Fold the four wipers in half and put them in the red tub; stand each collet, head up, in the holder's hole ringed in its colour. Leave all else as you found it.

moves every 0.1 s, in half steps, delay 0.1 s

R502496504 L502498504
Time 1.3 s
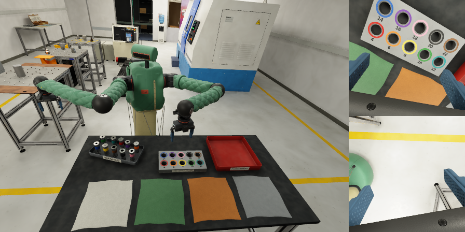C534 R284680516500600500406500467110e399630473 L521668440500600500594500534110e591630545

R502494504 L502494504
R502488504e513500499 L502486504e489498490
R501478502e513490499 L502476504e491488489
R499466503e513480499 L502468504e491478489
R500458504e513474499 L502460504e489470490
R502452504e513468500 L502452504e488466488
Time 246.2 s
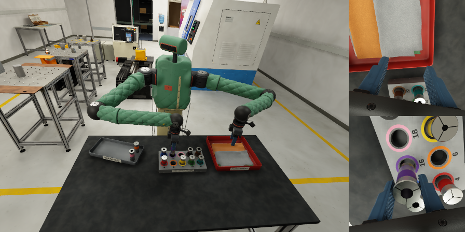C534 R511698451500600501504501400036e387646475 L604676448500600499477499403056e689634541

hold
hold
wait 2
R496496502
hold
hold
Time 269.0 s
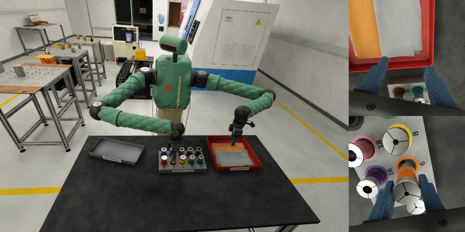C534 R512698434500600500504500400036e392644473 L604676448500600499477499403056e689634541

hold
R498498501
R498502501
R498504501
R499506503
R497510503
R497514503
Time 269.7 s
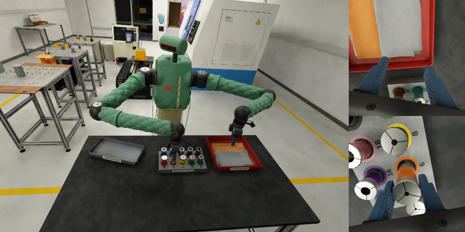C534 R512701433500600500504500400036e392645473 L604676448500600499477499403056e689634541

R498516501
R498516501e512510497
R499514503e507506497
R499512503
R497512503
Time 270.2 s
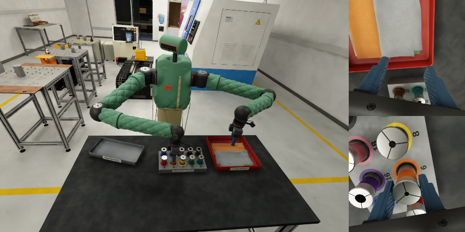C534 R512706433500600500504500400036e392647473 L604676448500600499477499403056e689634541

R498508501
R496506502
R499502503
R499498503
hold
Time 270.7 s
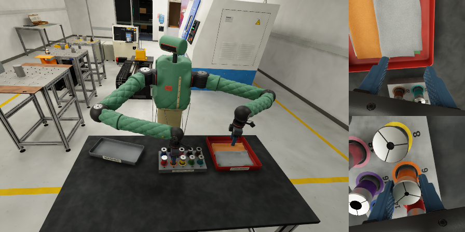C534 R512708433500600500504500400036e392648473 L604676448500600499477499403056e689634541

hold
R496498502500500500512
hold
hold
R499498503
hold
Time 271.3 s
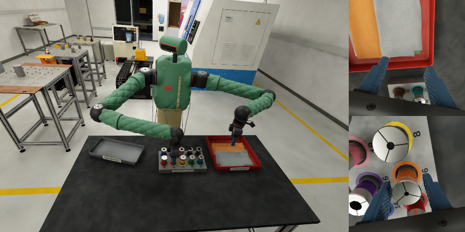C534 R512709433500600500504500400048e392648473 L604676448500600499477499403056e689634541

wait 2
R498486501
R498472501
R499452503
R497440503500500500508
R497426503
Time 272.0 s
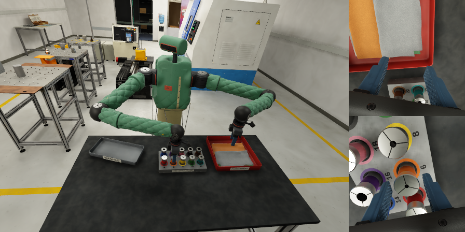C534 R512700433500600500504500400055e392645473 L604676448500600499477499403056e689634541

R494418505500498500516e506466495
R486414508500496500500e499460498
R476420515500496500514e486460504
R466424522500494500500
R460424527500492500513
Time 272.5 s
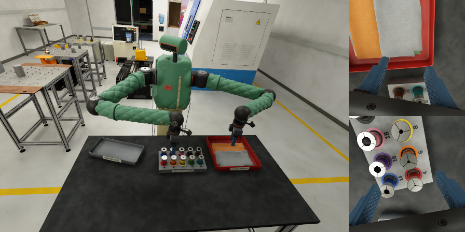C534 R508680436500600500507500400085e387634474 L604676448500600500477500403056e689634541

R451428531500490500500
R446436536500488500508
R445446534500490500500
R452456531502492499504
R463468524502492499500
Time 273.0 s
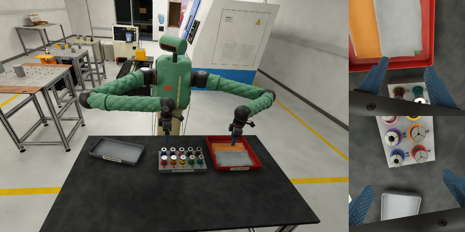C534 R494664444500600500516500401110e375628481 L604675448500600499477499403056e689634541

R471476518500494500500
R483486512
hold
hold
hold
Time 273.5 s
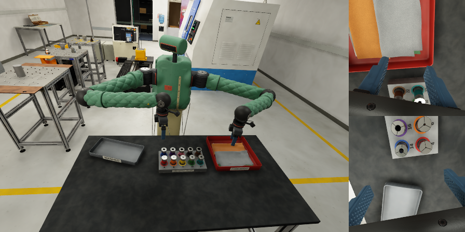C534 R491662446500600500518500402110e372627483 L604676448500600499477499403056e689634541

hold
hold
hold
hold
hold
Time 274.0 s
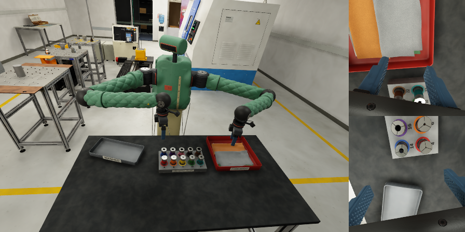C534 R491662446500600500518500402110e372627483 L604676448500600499477499403056e689634541

hold
hold
hold
hold
hold
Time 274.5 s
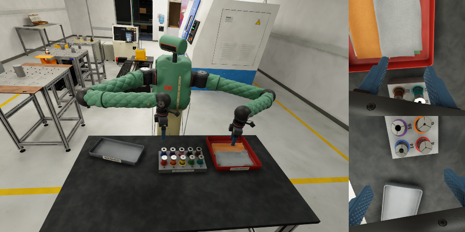C534 R491662446500600500518500402110e372627483 L604676448500600499477499403056e689634541

done
